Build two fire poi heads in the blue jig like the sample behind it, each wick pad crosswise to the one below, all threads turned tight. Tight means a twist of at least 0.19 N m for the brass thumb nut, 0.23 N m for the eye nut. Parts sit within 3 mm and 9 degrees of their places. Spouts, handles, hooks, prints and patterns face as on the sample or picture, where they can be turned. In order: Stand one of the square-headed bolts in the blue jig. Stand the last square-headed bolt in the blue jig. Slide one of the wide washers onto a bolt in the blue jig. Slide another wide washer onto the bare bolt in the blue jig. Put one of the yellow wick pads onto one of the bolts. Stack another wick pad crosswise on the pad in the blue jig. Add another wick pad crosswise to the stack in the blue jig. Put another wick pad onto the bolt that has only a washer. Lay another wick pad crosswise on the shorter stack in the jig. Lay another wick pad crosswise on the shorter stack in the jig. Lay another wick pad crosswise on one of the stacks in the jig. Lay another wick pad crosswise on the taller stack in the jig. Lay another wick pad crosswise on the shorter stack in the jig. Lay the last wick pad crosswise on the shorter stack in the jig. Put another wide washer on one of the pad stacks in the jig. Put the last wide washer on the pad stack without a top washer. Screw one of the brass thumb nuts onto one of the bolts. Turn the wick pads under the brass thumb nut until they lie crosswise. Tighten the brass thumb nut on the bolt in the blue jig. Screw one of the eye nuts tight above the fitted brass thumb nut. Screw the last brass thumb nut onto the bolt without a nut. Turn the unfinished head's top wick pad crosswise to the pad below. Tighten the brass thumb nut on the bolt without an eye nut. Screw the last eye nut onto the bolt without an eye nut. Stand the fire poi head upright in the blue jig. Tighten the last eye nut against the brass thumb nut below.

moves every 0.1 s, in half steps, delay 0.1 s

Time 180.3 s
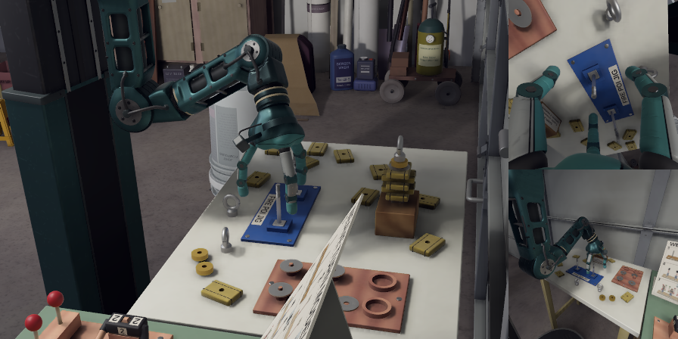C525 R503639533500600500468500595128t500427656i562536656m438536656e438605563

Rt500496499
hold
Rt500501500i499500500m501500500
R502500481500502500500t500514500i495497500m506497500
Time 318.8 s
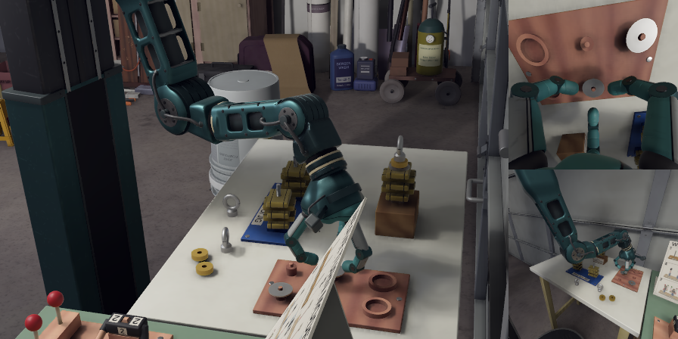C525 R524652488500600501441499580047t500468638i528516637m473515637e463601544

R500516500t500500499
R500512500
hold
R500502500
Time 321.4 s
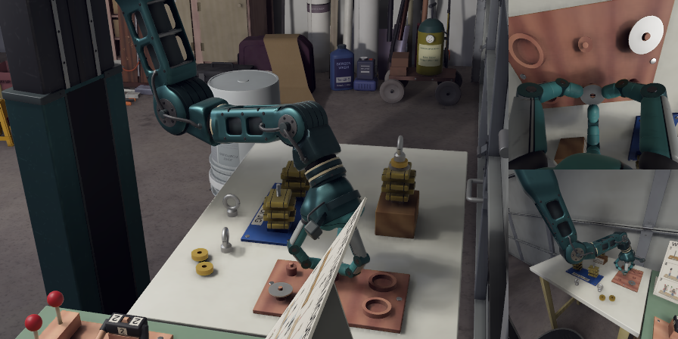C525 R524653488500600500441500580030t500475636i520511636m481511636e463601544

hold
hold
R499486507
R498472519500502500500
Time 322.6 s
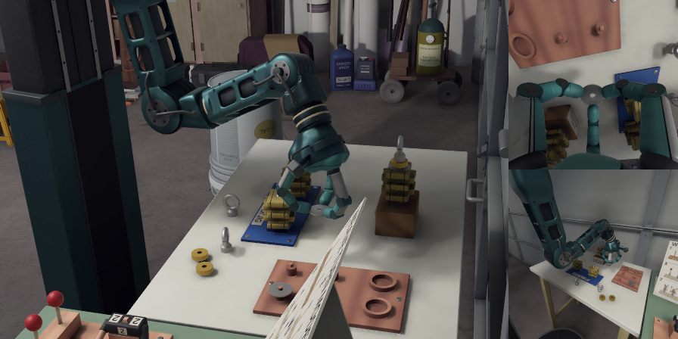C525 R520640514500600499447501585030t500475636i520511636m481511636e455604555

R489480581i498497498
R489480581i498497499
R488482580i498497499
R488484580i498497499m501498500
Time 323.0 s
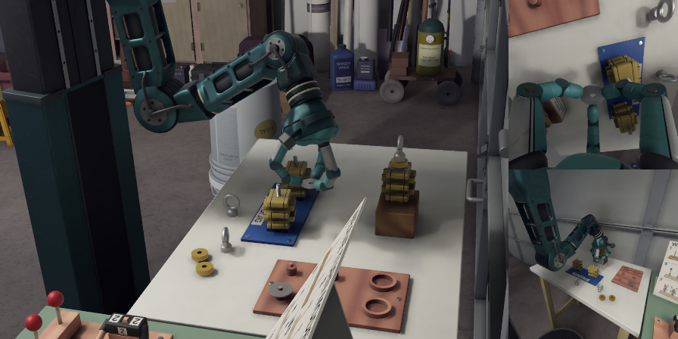C525 R517635533500600499447500585030t500475636i520511636m481511636e450605561

R488488582503496501500i498497498
R488490584502494499500i498497498
R489492581500494500500i498497498m501498499
R490496579501492502500i498497499m501498499
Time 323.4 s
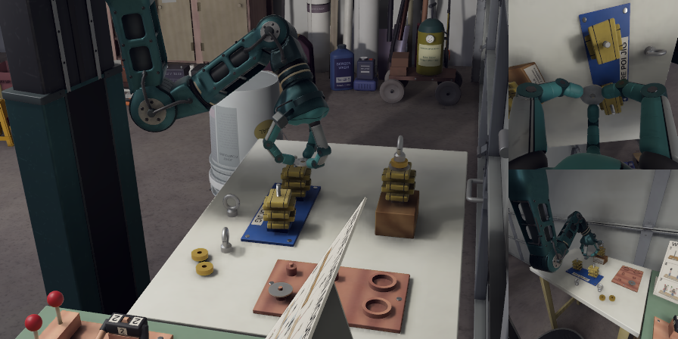C525 R515633548500600500445501583030t500475636i520511636m481511636e447605562

R491504572503492501500i498497499m501498499
R492510560503494501500i498497498m501498499
R495518543503496501500i498497498m501498499
R496520524500496500500i498497498m501498499
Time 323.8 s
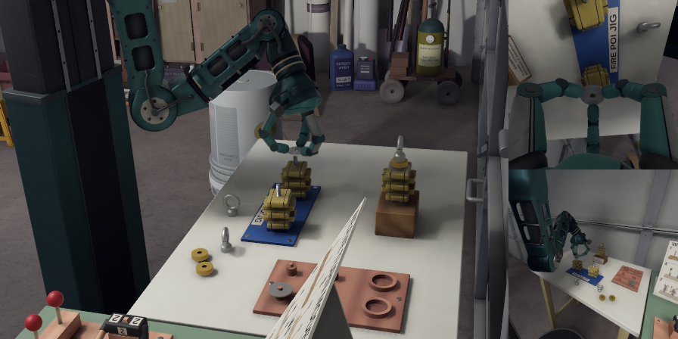C525 R513634563500600500441500581030t500475636i520511636m481511636e445605563

R498514510i498497499m501498499
R499506503i498497499m501498499
R500502500503500501500i498497499m501498499
R500500500i498497498m501498499
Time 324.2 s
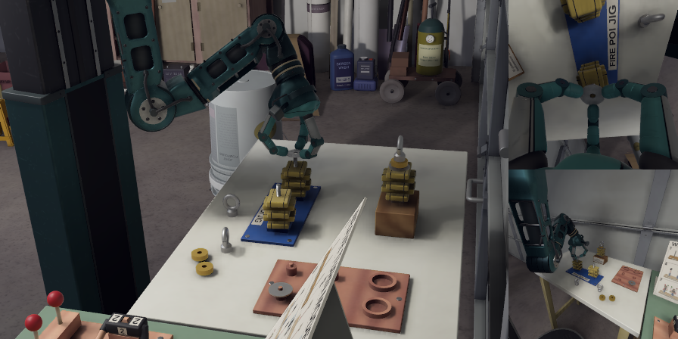C525 R513636565499600500440500580030t500475636i520511636m481511636e444605563

Ri498497498m501498499
Ri498497498m501498499
R499502498499500498500i498497498m501498499
Ri498497499m501498499
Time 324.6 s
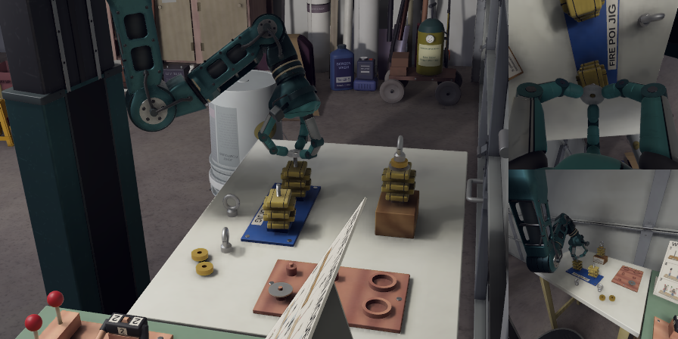C525 R513636565499600501440499580030t500475636i520511636m481511636e444605563

R497504499499500498500i498497499m501498499
R500506500i498497499m500498499
R500508500i498497498m500498499
R500508500i498497498m500498499
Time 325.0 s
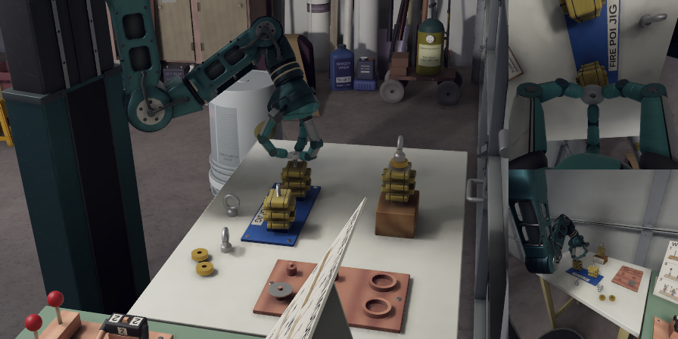C525 R513638565501600500440500580030t500475636i520511636m481511636e443605563

Ri498497499m500498500
Ri498497499m500498500
Ri498497499m500498500
Ri498497499m500498500
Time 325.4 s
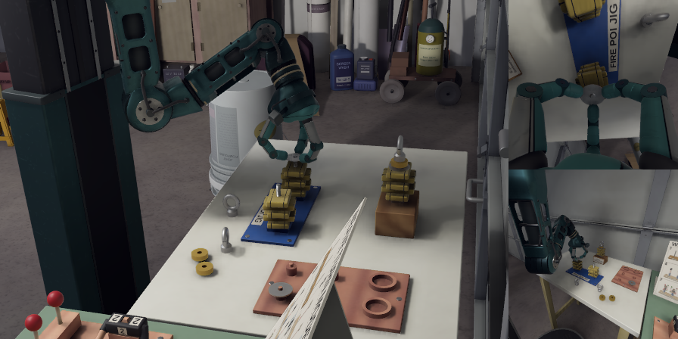C525 R513638565500600500440500580030t500475636i520511636m481511636e443605563

R500502500i498497498m500498499
R500514500i498497498m500498499
R500524500i498497498m500498499
R500522500i498497499m500498500
R500514500i498497499m500498500
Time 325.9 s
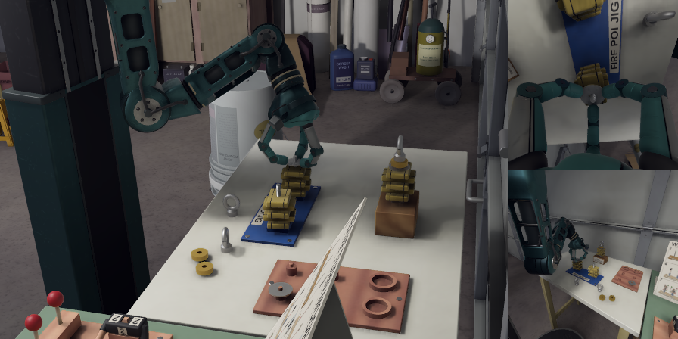C525 R513642565500600500440500580030t500475636i520511636m481511636e442606563

R500508500i498497499m500498500
Ri498497499m500498500
R500500500i498497498m500498500
Ri498497499m500498500
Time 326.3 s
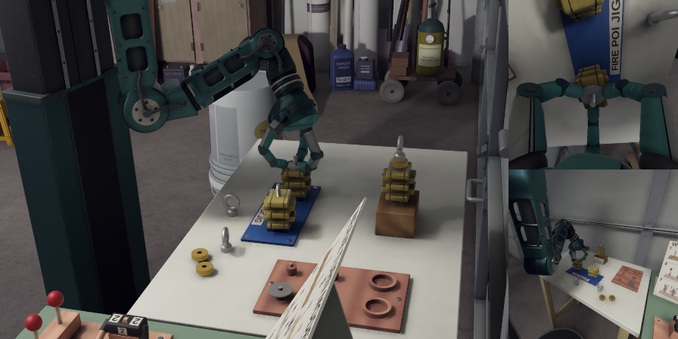C525 R513643565500600500440500580030t500475636i520511636m481511636e441605562

Ri499498499m500499500
Ri499499500
Rt500499500i501500500m499500500
Rt500498500i501501500m499501500
Rt500497500i502501500m498501500
Rt500497500i503502500m497502500
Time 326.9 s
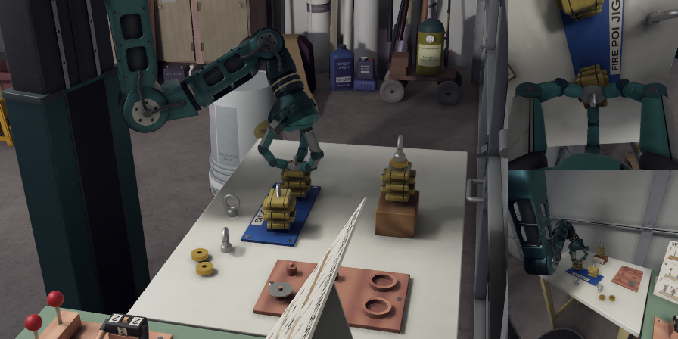C525 R513643565501600500440500580033t500473636i521512636m480512636e441606562

Rt500495500i506503500m494504500
Rt500497500
hold
Ri502501500
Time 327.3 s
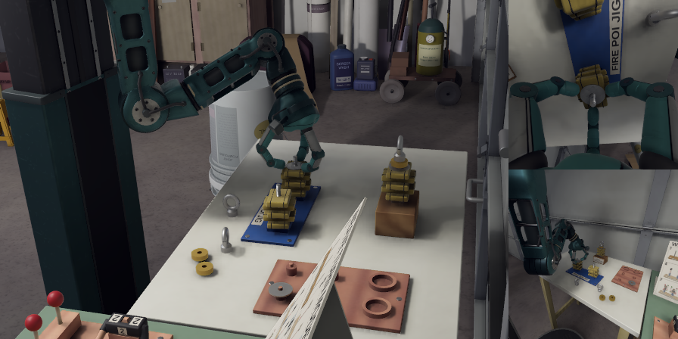C525 R513643565501600500440500580043t500469636i525515636m475515636e441606562

Rt500500501
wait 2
R499478494500502500500i501501500m499501500
R497458481500504500500
R495454449500512500500
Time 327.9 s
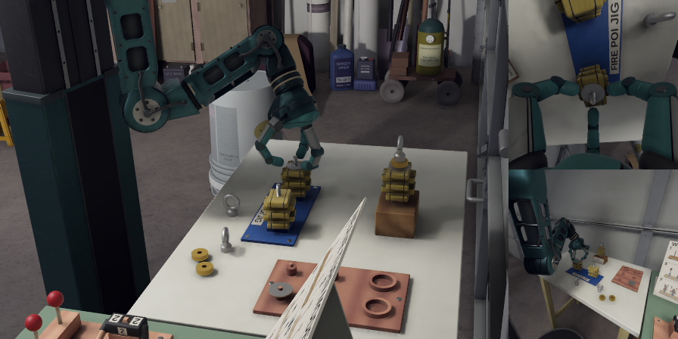C525 R513639563501600500441500581046t500469637i527516636m473515636e442605563

R490462418500518500500
R487476397500522500500
R486488386498524501500
R486500382498526501500
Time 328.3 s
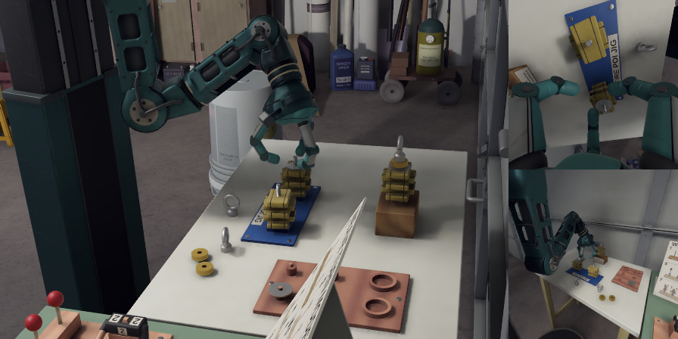C525 R510633546501600501452500588047t500469637i528516636m473516636e443605563

R486506382498524501500
R487512384498522501500
R486516382498518501500
R487522381498516501500
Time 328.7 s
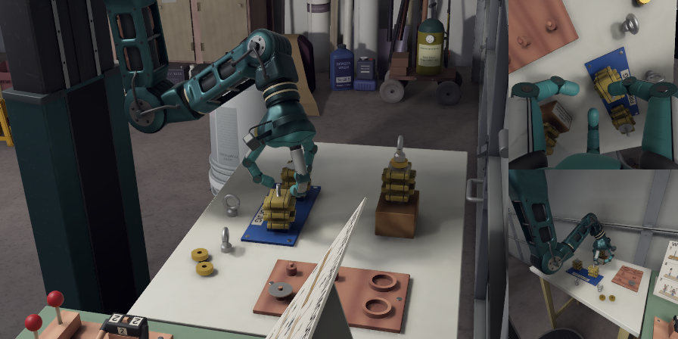C525 R507635521500600501467499595047t500469637i528516636m473516636e446605561

R487524379498514501500
R486528382497510499500
R487532384497508499500
R487536390
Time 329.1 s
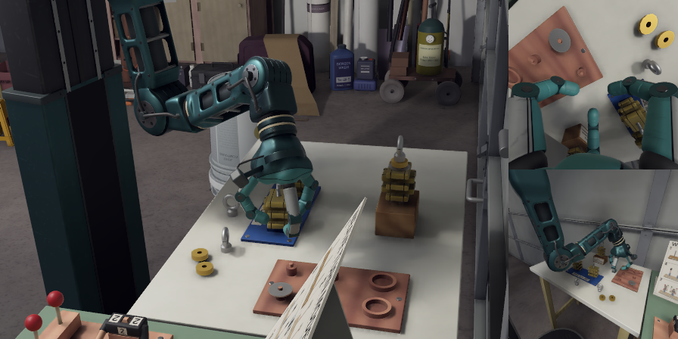C525 R504640496500600501476499597047t500469637i528516636m473516636e452604554

R490538400497502499500
R493538428497502499500
R496534455
R500520482
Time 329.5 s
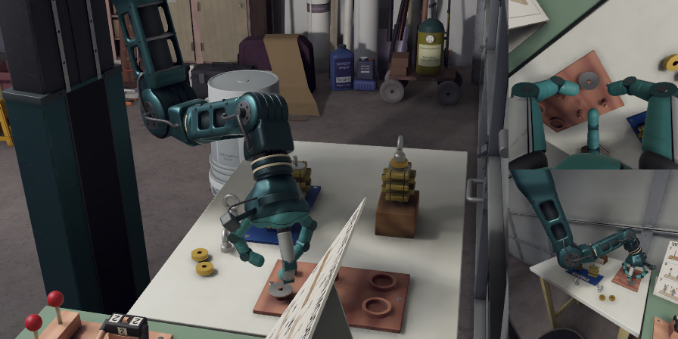C525 R502648478500600500479500598047t500469637i528516636m473516636e456602545

R502506495
hold
hold
R501516502
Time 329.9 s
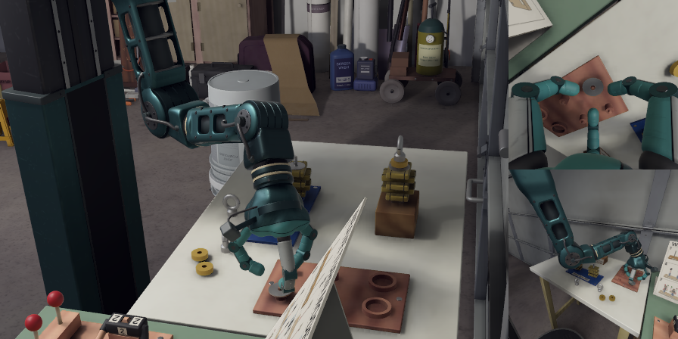C525 R502649476500600500478500598047t500469637i528516636m473516636e457602544

R503530501
R501530502501498502500
R500520500
R500514500500500500500
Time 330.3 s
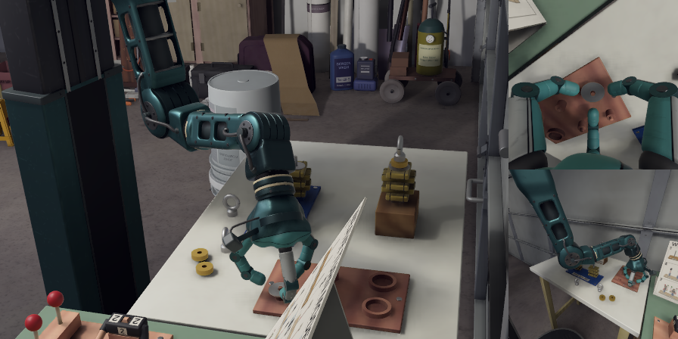C525 R502654476499600500478500597047t500469637i528516636m473516636e456602544

R500512500
hold
R500502500
hold
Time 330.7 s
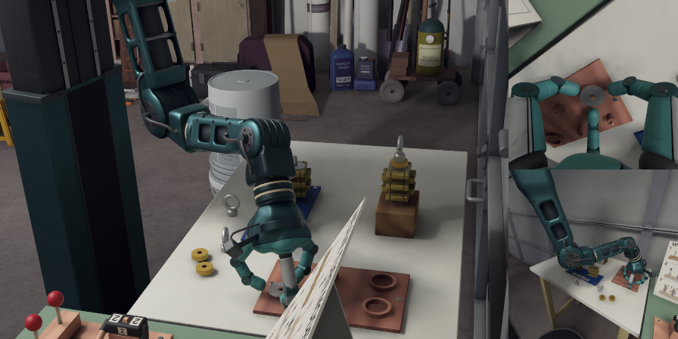C525 R502656476500600500478500598047t500469637i528516636m473516636e456602544

hold
Rt500504500i496498500m504498500
hold
Rt500505500i496498500m504498500
Rt500505500i496498500m504498500
Ri496498500m504498500
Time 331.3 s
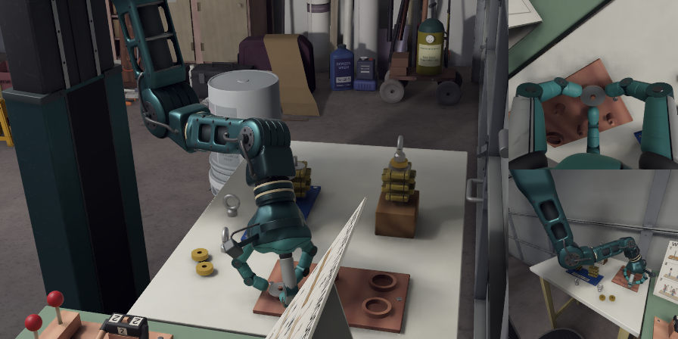C525 R502656476500600500478500598038t500473636i524514636m477514636e456602544

Rt500503500i496498500m504498500
Rt500498500i500500501m504498500
Rt500499499i499499499m501499499
Rt500501498i496498498m503498498
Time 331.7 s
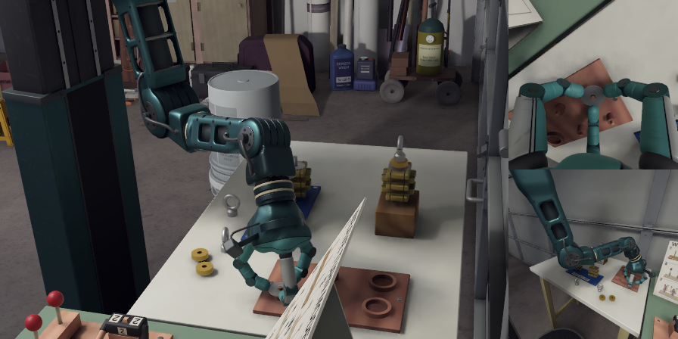C525 R502656476500600500478500598033t500475637i522513637m480512637e456602544

Rt500502499i497498498m500500499
Rt500502500m501499500
Rt500502500
Ri499499500
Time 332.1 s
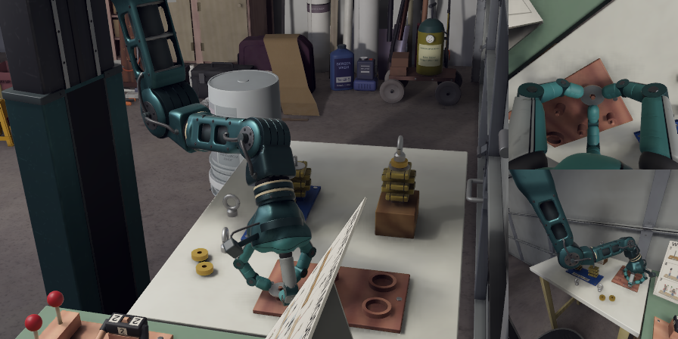C525 R502656476500600500478500598030t500475636i520512636m481511636e456602544

Rm501499499
Rt500502499i498498499m502498499
R500500500i498498499m502498499
R500498500i498498499m502498499
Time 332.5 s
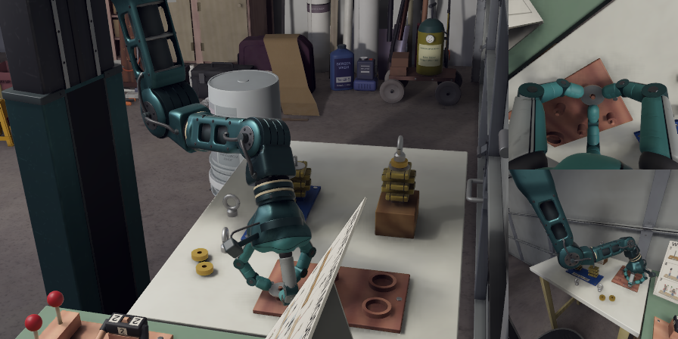C525 R502656476500600500478500598030t500476636i520512636m481511636e456602544

R500494500i499498499m501498499
R500490500t500501500i499498500m501499500
R500486500i500498500
R500484500i500498499m500498499
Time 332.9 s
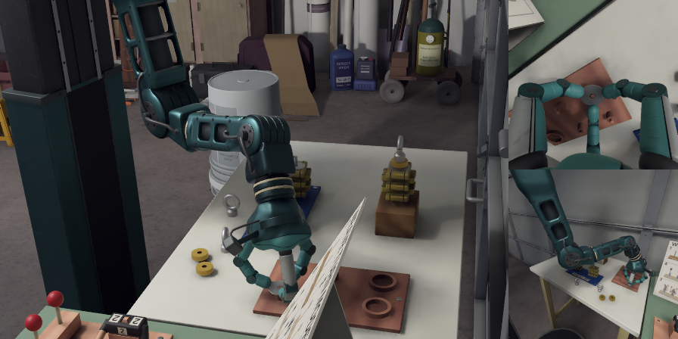C525 R502655476500600500478500598030t500476636i520512636m481511636e456602544

R502486499i500498499m500498499
Ri500498499m500498499
Ri500498499m500498499
Ri500498499m500498499
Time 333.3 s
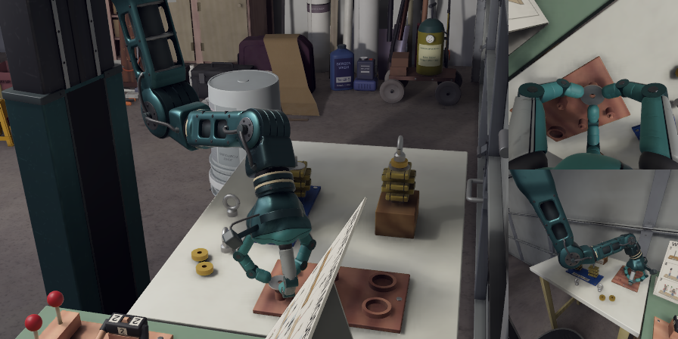C525 R502653476500600500478500598030t500476636i520512636m481511636e457602544

Ri500498499m500498499
R500492504t500502499i500498500m500498500
R498480510i500498500m500498500
R500470522500502500500i500498500m500498500
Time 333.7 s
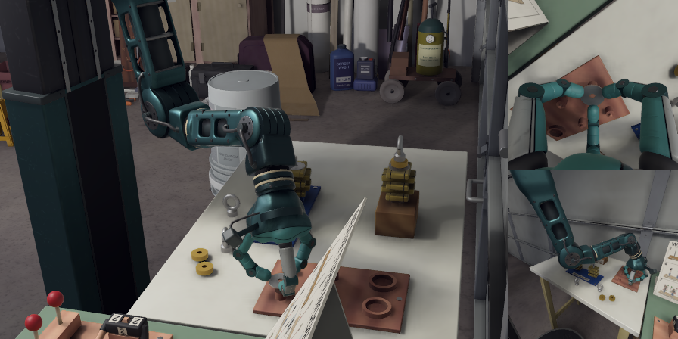C525 R502651477500600500478500598030t500476636i520512636m481511636e456602545

R501468542500504500500i500498499m500498499
R502468557500506500500t500501499i500498499m500498499
R501470569i500498499m500498499
R501470573500504500500i499498499m501498499
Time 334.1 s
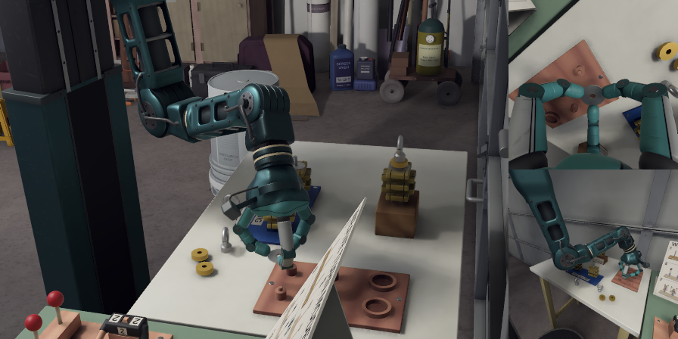C525 R502645486500600499481501598030t500476636i520512636m480511636e455603549

R502472575503504501500i499498499m501498499
R503474577503504501500i499497499m501497499
R501478578i499497499m501497499
R501480578i499497499m501497499
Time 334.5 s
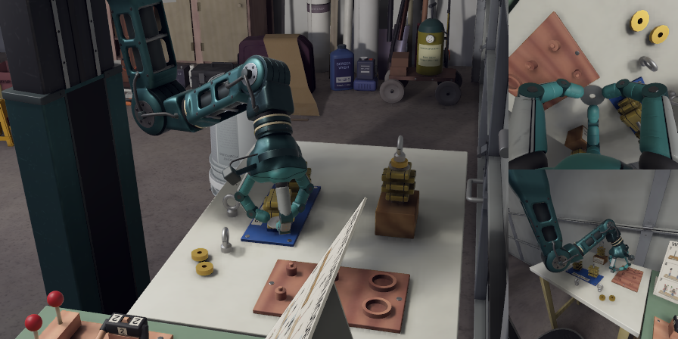C525 R503639502500600500483500599030t500476636i520512635m481511636e451605556

R502482580i499497499m501497499
R502484580500498500500i499497500m501497499
R502486580500496500500i499497500m501497499
R501492573503494501500i499497499m501497499
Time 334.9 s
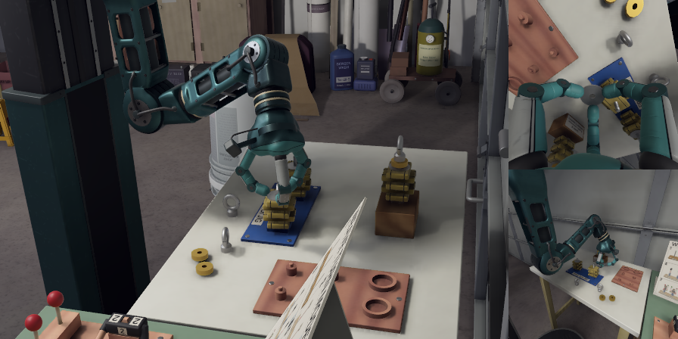C525 R503635519500600499483501598030t500476636i520512636m481511636e446605561

R501500564503494501500i499497499m501497499
R503506550503494501500i499497499m501497499
R502514535t500501500i500498500m500498500
R500514518502498499500i500498499m500498499
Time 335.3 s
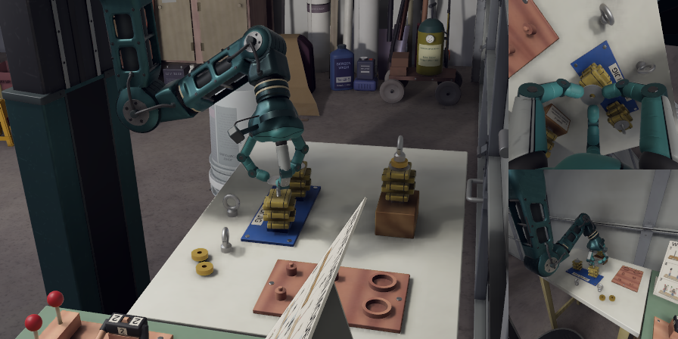C525 R503635532500600500479500598030t500476636i520512636m481511636e442606563

R499508507i500498499m500498499
Ri500498499m500498499
Ri500498500m500498500
Ri500498500m500498500
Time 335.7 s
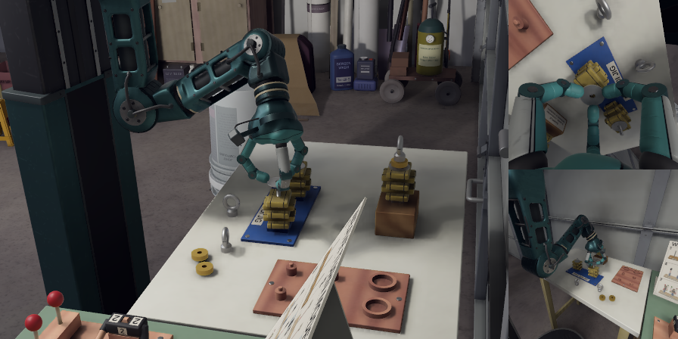C525 R503637534500600500478500598030t500476636i520512636m481511636e440605563

R502500499i500498500m500498500
R504500498i500498499m500498499
R503504496i500498499m500498499
R501506497i500498499m500498499
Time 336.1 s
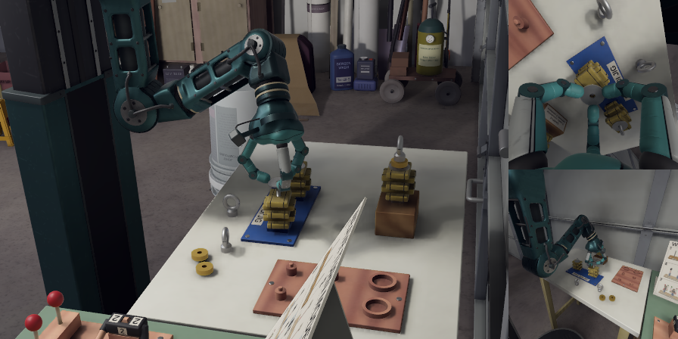C525 R504637533500600500478500598030t500476636i520512636m481511636e440605563

R500508500i500498500m500498500
R500508500i500498500m500498500
Ri500498500m500498500
R500502500i500498499m500498499
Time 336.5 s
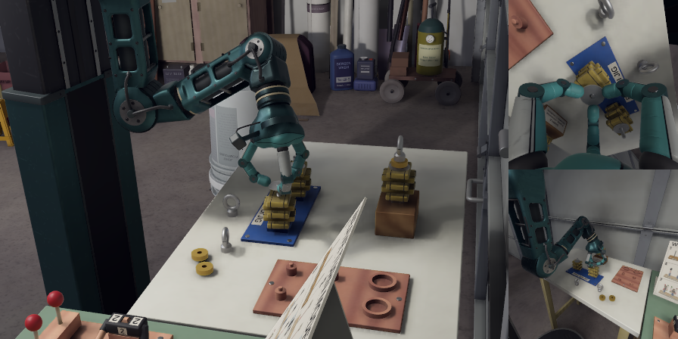C525 R504638533500600500478500598030t500476636i520512636m481511636e440605563

Ri500498499m500498499
Ri500498499m500498499
Ri500498500m500498500
R498506501i500498500m500498500
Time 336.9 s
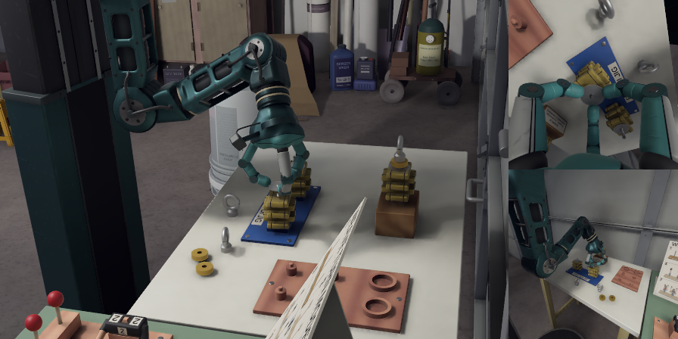C525 R504639533500600500478500598030t500476636i520512636m481511636e440605563

R498520501i500498500m500498500
R500526500i500498499m500498499
R500520500i500498499m500498499
R500510500i500498499m500498499
